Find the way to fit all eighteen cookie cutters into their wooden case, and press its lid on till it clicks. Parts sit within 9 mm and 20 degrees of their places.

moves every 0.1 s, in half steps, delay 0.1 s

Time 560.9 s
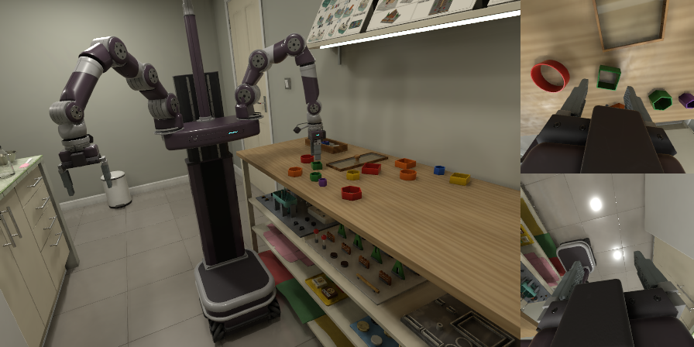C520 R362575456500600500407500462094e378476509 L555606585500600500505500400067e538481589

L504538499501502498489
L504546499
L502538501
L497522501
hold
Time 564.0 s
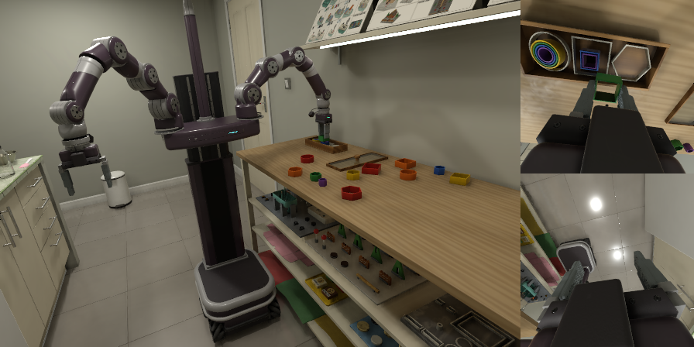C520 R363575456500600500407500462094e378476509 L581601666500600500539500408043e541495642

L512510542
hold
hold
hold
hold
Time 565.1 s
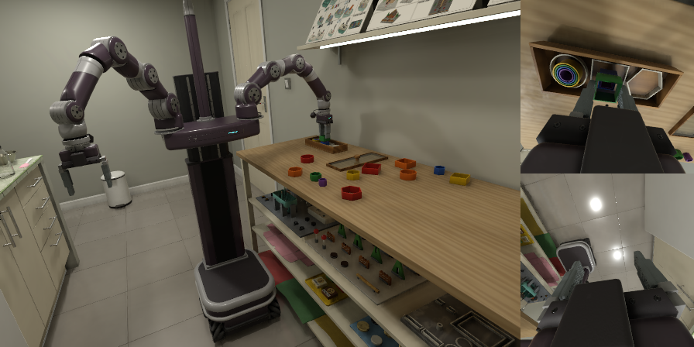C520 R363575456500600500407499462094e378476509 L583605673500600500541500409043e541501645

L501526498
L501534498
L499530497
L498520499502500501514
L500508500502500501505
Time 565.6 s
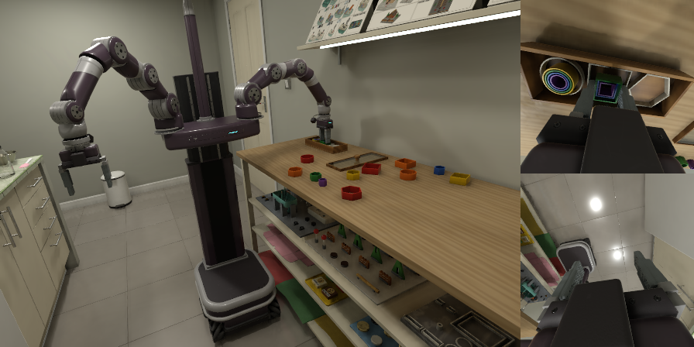C520 R363575456500600500407499462094e378476509 L583612673500600500541500409044e543506645

L500498500
L498478499
L496462494
L490460465501498498500
L484470432500496500503
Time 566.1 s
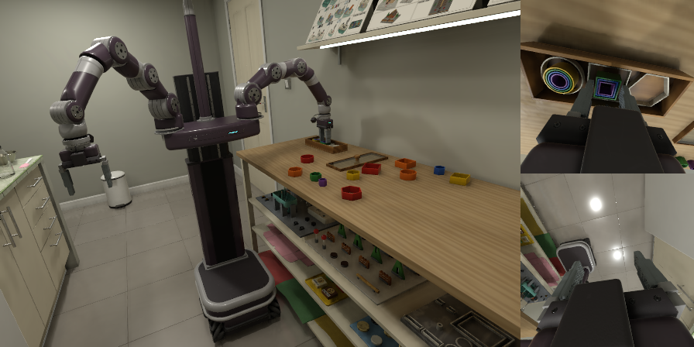C520 R363575456500600500407499462094e378476509 L583607670500600501542500409048e542501643

L478484407500494500500
L476492393497494501500
L473496390497494501500
L473498390499494502500
L474500388500492500500
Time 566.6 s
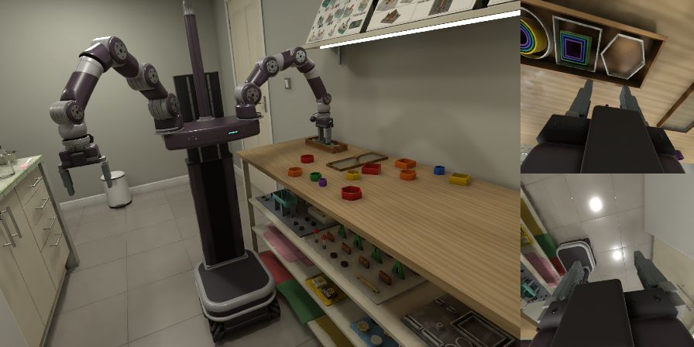C520 R363575456499600500407499462094e378476509 L577605647500600501546500411051e542490629

L474500388498492499500
L473498390497494501500
L473498390497494501500
L475500391497494501500
Re500502500 L474500388497494501500e505488428
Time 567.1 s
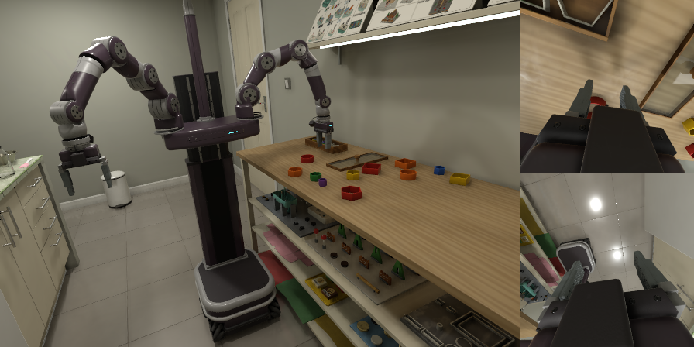C520 R363575456499600500407499462094e378476509 L571605618500600501551501414051e542485611

L475498389498494499500
L475500391498494499500
L475500391497492501500
L475500391497492501500
L473500390497494501500
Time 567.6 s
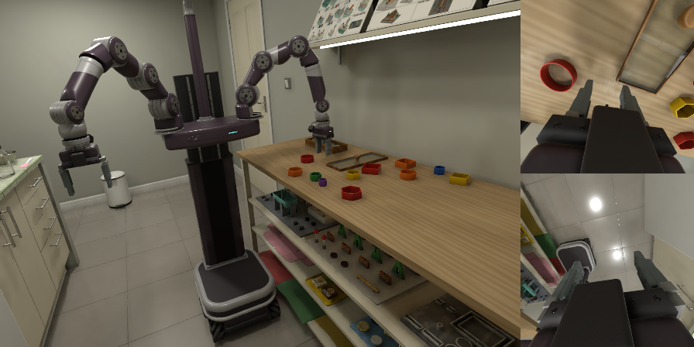C520 R363575456499600500407499462094e378476509 L565605590500600501557501418051e541483591

L475500391498494499500
L475498389498494499500
L475498389497494501500
L475500389497494501500
L475500389497494501500
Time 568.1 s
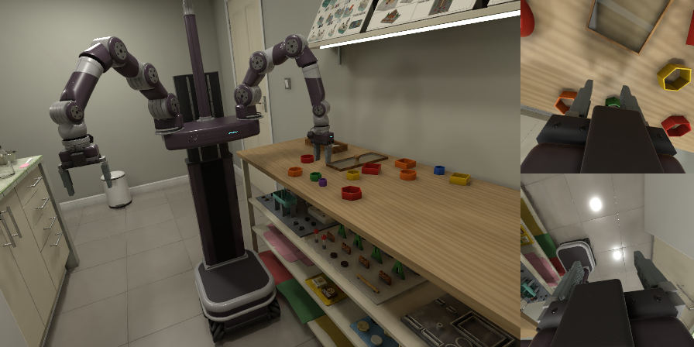C520 R362575456499600500407499462094e378476510 L558605561500600501561501421051e535484571

L475500389497492501500
L475500391
L480500407498496499500
L484500427498496499500
L490500459
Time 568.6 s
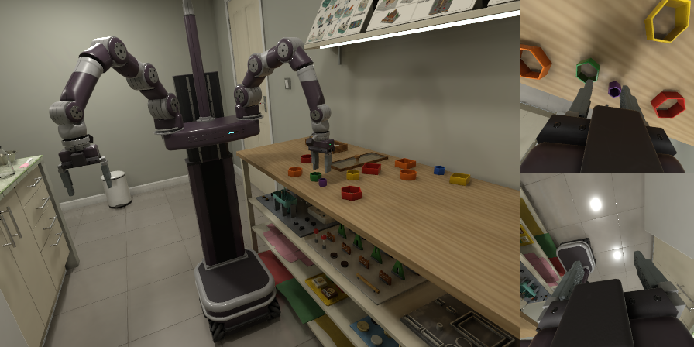C520 R362575456500600500407499462094e378476510 L552606535501600501565501424051e528488557

hold
hold
hold
hold
hold
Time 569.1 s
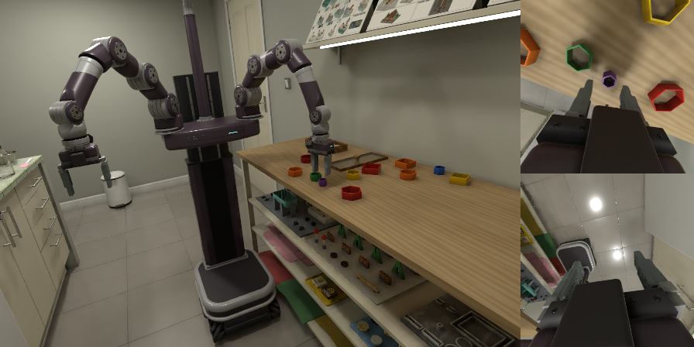C520 R362575456500600500407500462094e378476510 L552606531500600500566500425051e527488556

L504518499
L507538498500500500489
L506546500
L504538501
L499522502
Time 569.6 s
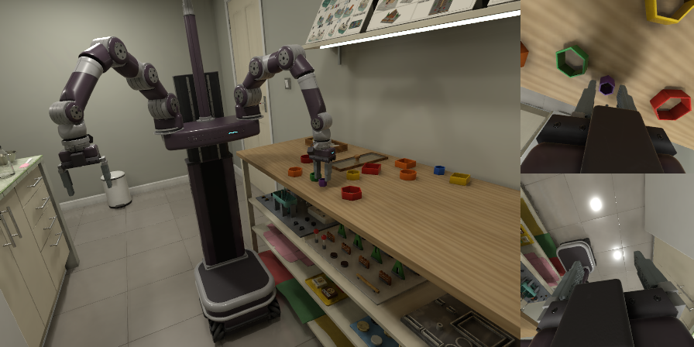C520 R363575456500600500407500462094e378476510 L553614531500600501566501425040e530495553

L499506502498502499500
hold
L499498502500500500483
L499498502
hold
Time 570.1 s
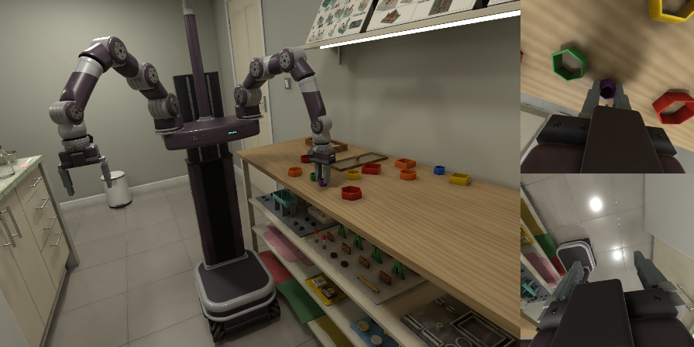C520 R362575456500600500407500462094e378476510 L553615531500600500566500424028e530496553

hold
L499498502500500500494
hold
L501490503
L503468505
L505444516
L512434546500496500500
L523440579499494502500
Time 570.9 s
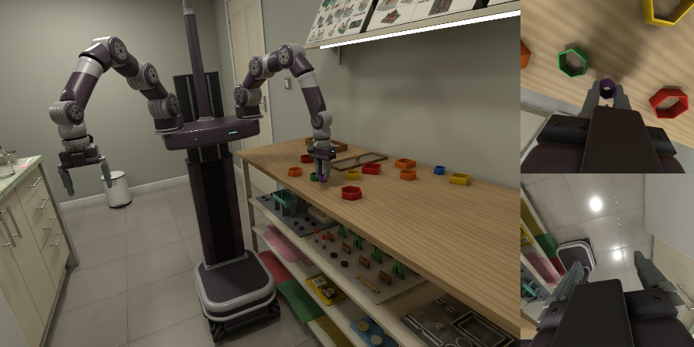C520 R362575456500600500407500462094e378476510 L554606534501600500566500425027e529488558

L532462601499494502500
L537484611502494501500
L536496615502494501500
L535500617502494501500
L535500617503492499500
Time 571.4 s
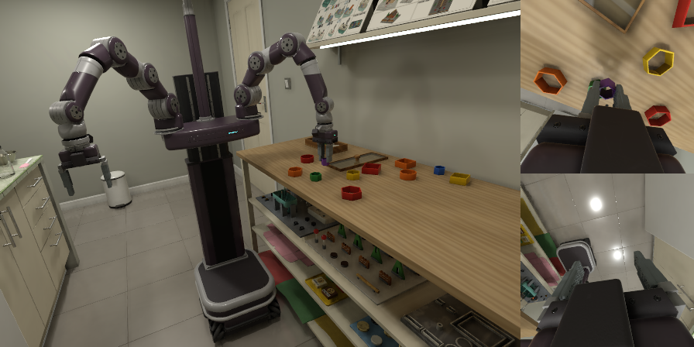C520 R363575456500600500407500462094e378476510 L562601559500600499570499428027e535481576

L535500617503494499500
L535500617503494499500
L535500617502494501500
L536500615502494501500
L536500615503494499500
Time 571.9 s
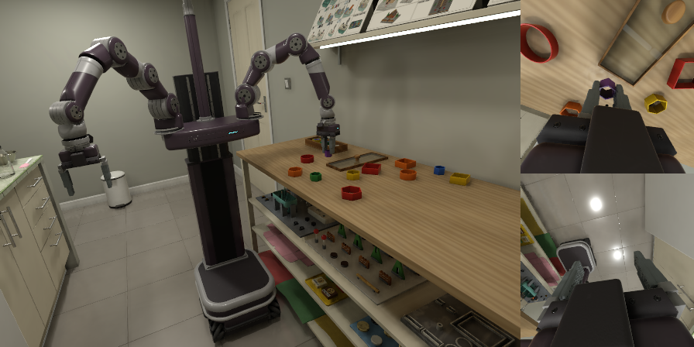C520 R362575456500600500407500462094e378477510 L571601588500600499573500432027e541482596

L535500617503494499500
L537500617503494499500
L536500615502492501500
L535500617502492501500
L535500617501494498500
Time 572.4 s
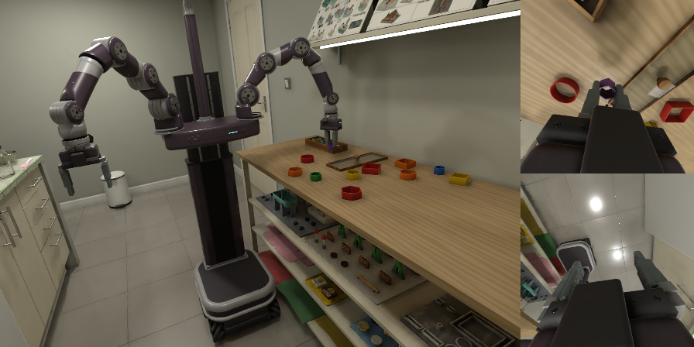C520 R363575456500600500407500462094e378477509 L581601617499600499577500437027e544486614

L535500617501494498500
L535500617502494501500
L535502612502494501500
L528510593503496499500
L521516570
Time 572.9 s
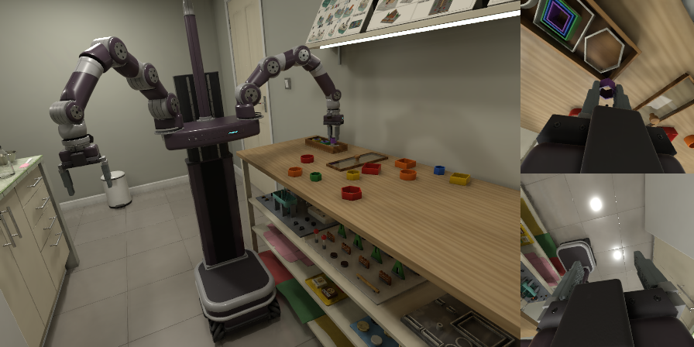C520 R363575456500600500407500462094e378477509 L590601646499600499581500441027e546495630

L510512539503498499500
hold
hold
hold
hold
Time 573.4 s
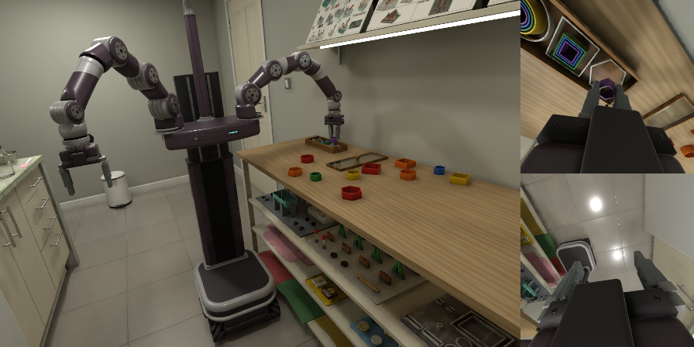C520 R363575456500600500407499462094e378477509 L592603653500600500581500442027e547498633

hold
L499508502
L499516502
L499522502
L499526502
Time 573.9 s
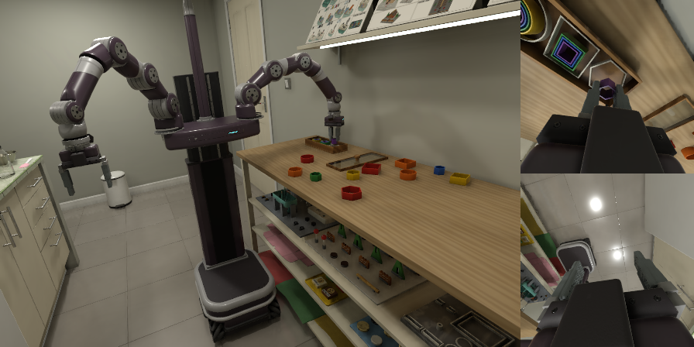C520 R363575456500600500407499462094e378477509 L592606653500600500581500442027e548500633

L497530501
L497532501
L498524499
L500514500500500500514
L498506499500500500504
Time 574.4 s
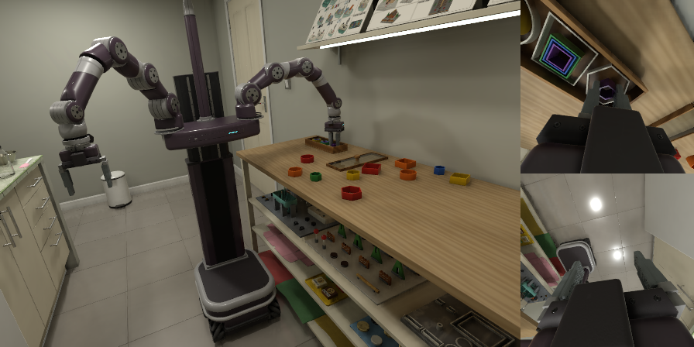C520 R363575456500600500407499462094e378477509 L593613653500600500581500442039e549505634

L497500501
hold
L497494501
L498478499
L503462497501502498500
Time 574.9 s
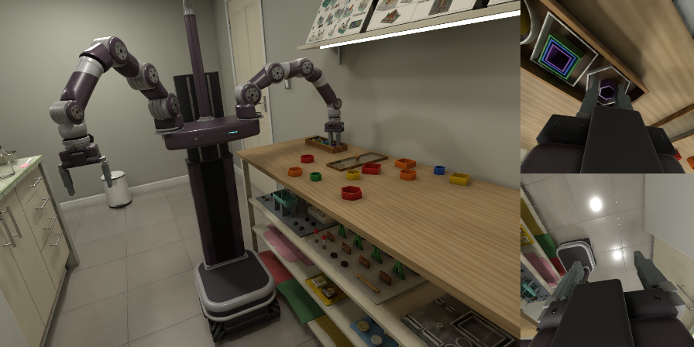C520 R363575456500600500407499462094e378477509 L592612653500600500581500442031e549504634

L518460485503514497500
L533470471506528494528
L545482460509534492500
L550490455509536492500
L552496456507536492500
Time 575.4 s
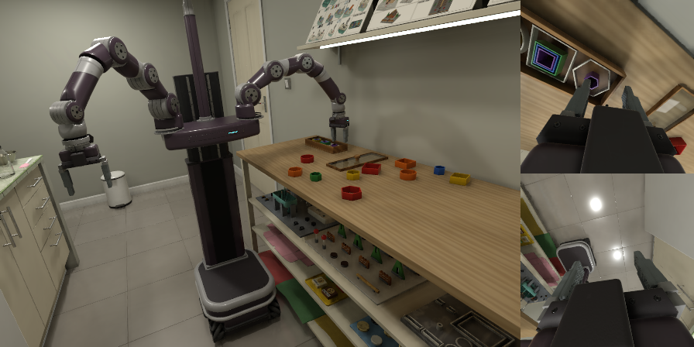C520 R363575456500600500407499462094e378477509 L601605646505600505566500425059e551501626

L552498456506536489500
L552498456506534489500
L553498454506534489500
L551496454504536487500
L551498454504536487500
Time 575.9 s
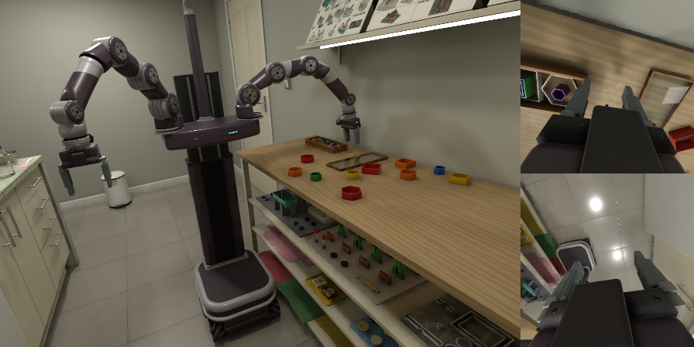C520 R363575456500600500407499462094e378477509 L617605633518598507536500407059e554504618

L551498454504534487500
L553496454502534488500
L553496454500536487500
L551496454500536487500
L552498452501536485500
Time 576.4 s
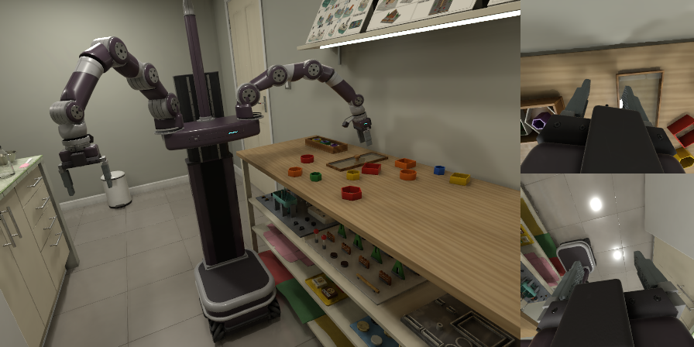C520 R363575456500600500407499462094e378477509 L631605620529596502505500400059e557509613

L552498452500534487500
L546498456499528489500
L539496464499520491500
L521496480497510495500
hold
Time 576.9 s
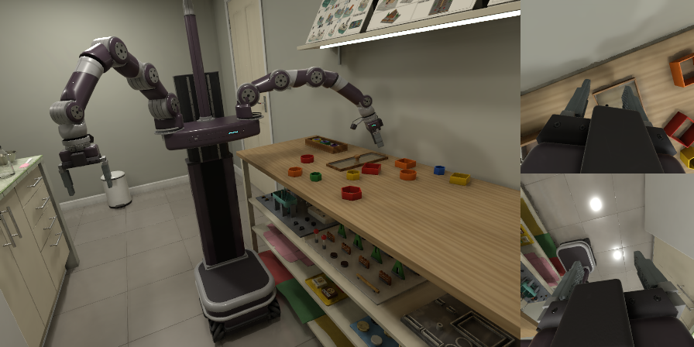C520 R363575456500600500407499462094e378477509 L640605611535594496487500401059e560517609

hold
hold
L497498501
hold
B505500500
B514500500
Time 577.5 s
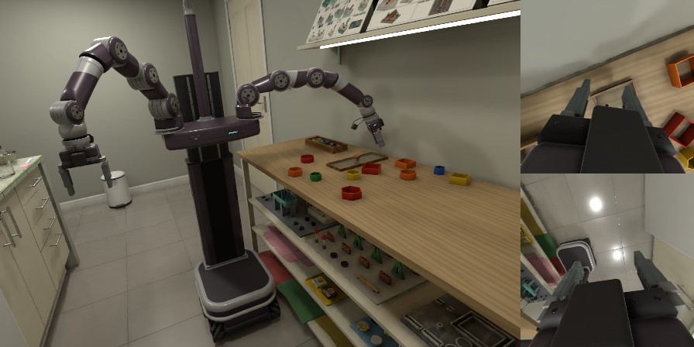C520 R363575456500600500407499462094e378477509 L640605611535593495487500401059e560517608

B526500501
B536500501
B545500502
B552500502
B559500503
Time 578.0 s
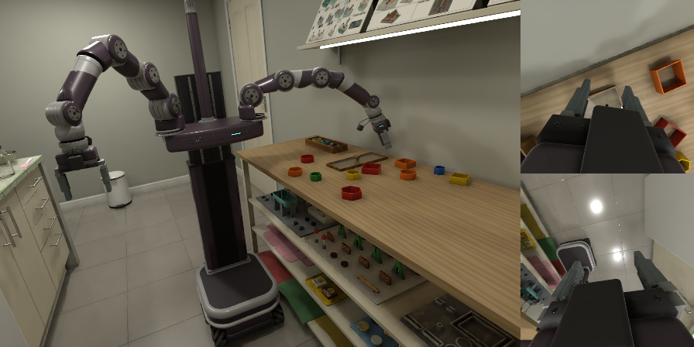C520 R370575440500600500408499462094e386477491 L646605596535593495487500401059e567517591

B564501503
B568501503
B569500503
B569500503
B566500503
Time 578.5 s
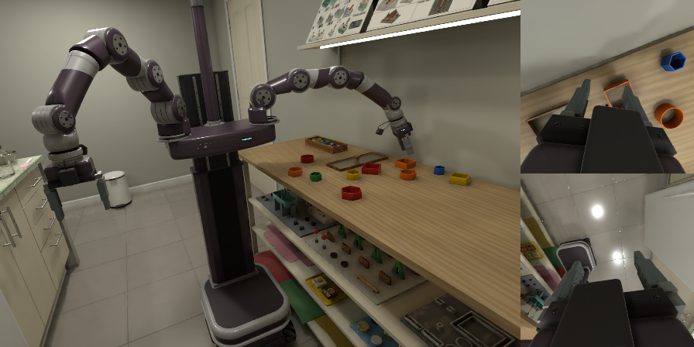C520 R385575408499600500408499461094e400477458 L660605567535594496488500401059e580517561

B562500503
B557500502
B550500502
B541500502
B532500502
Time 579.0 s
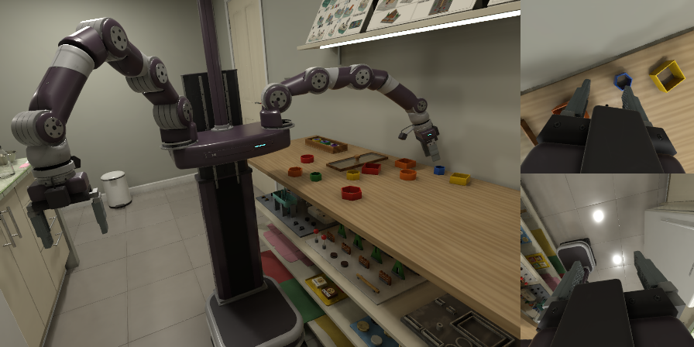C520 R397575380499600500408499460094e412476433 L671605541535594496489500401059e591517536

B522500501
B511500500
hold
hold
hold
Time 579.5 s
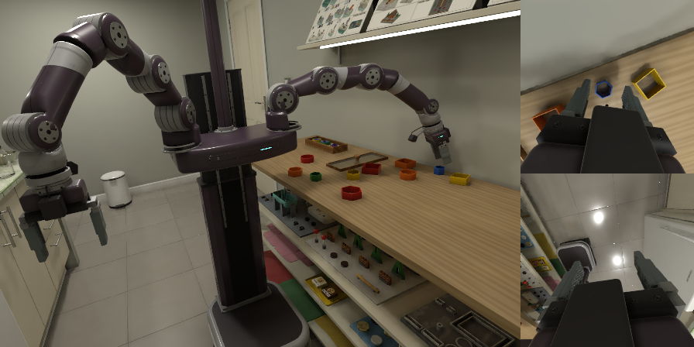C520 R401575373500600500408499460094e414476427 L674605535535594496489500401059e594517531

hold
hold
hold
hold
hold
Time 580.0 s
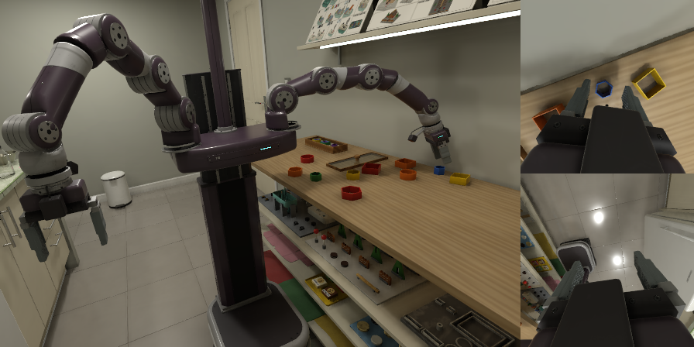C520 R401575373499600500408499460094e414476427 L674605535535594496489500401059e594517531

L497518503
L495536503500500500488
L495544503
L499536504
L499522502
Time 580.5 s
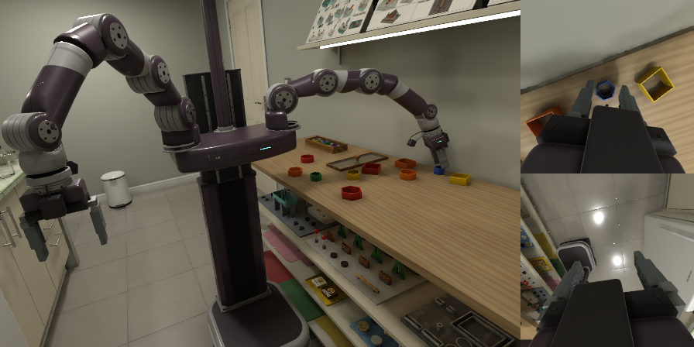C520 R401575373500600500408499460094e414477427 L674612535535594496489500401047e594524531

hold
hold
L496496501500502500484
hold
hold
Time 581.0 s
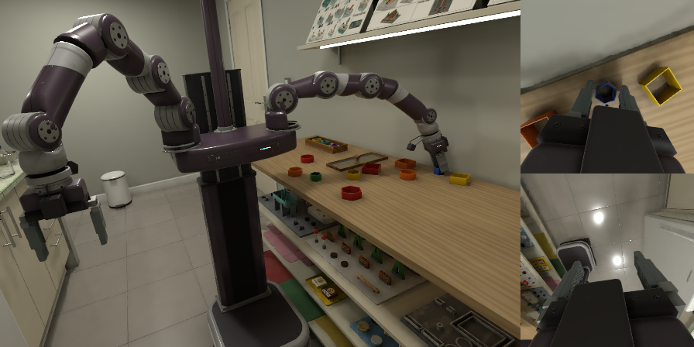C520 R401575373500600500408499460094e414477427 L674614535535594496488500401035e594525531

hold
hold
L499496502501500498494
L497490501
L494466504500496500500
L489440515500494500500
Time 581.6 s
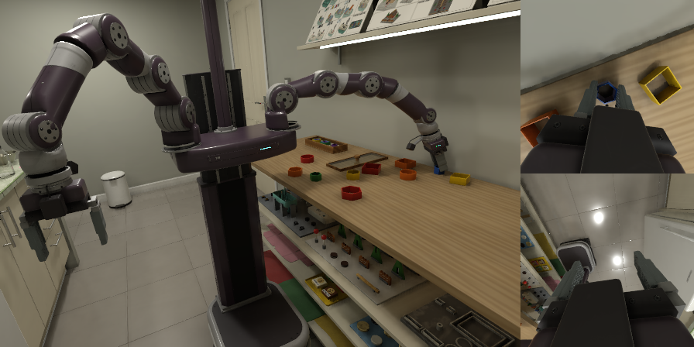C520 R401575373499600500408499460094e414477427 L673612535536593496489500401035e594522531

L473430544500486500500
L454438571499478502500
L438460591499476502500
L432482600499474502500
L428496603499474502500
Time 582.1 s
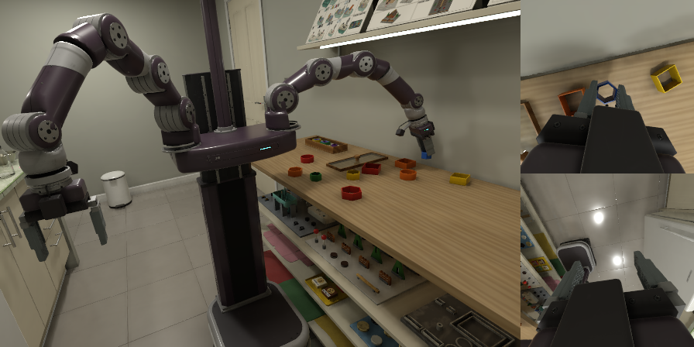C520 R400575373500600500408499460094e414476427 L662600553536593502506500400035e588504540

L430498603501474503500
L430498603502474501500
L430498603502474501500
L428498605500474500500
L428498603499474502500
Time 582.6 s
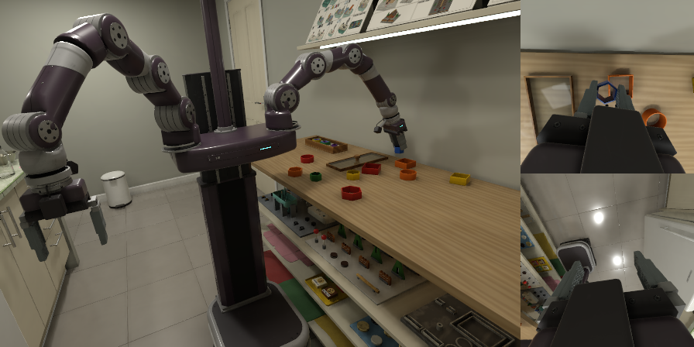C520 R401575373500600500408499460094e414477427 L645600579535593510529500404035e580498553

L428498603501474503500
L428498605502474501500
L428500603502474501500
L430498603502472501500
L430498603500472500500
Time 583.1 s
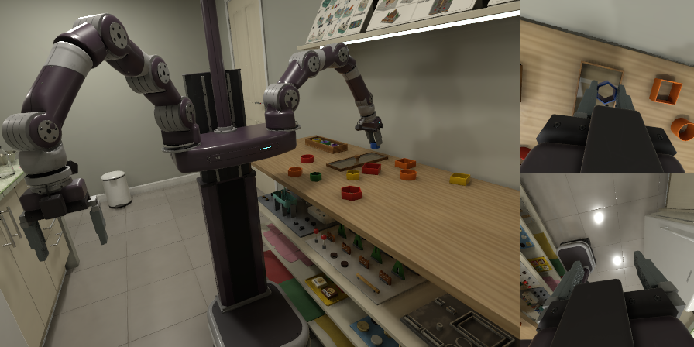C520 R400575373500600500408499460094e414477427 L627600605531593518550500413035e571496566

L430498603500474500500
L429500601502474501500
L429500601502474501500
L428498603502474501500
L430498603502474501500
